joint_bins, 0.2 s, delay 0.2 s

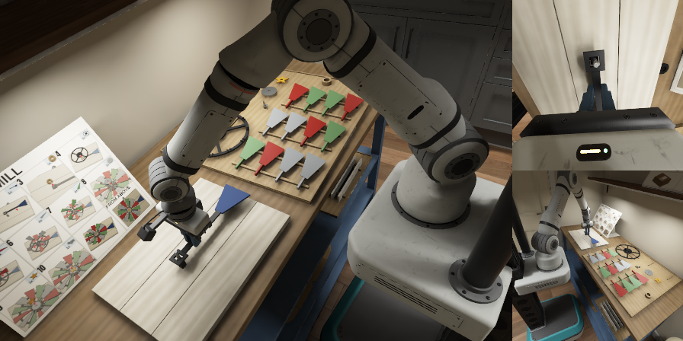R joints -46 36 103 -9 39 138, 460 379 62, 11 -3 -99, 99 8 10, 13. Torso joints 512. Base. Camera -30 615 744, 51 -50 -70, -78 -61 -13

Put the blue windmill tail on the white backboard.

128 129 128 128 127 128 1 128 128 128 128
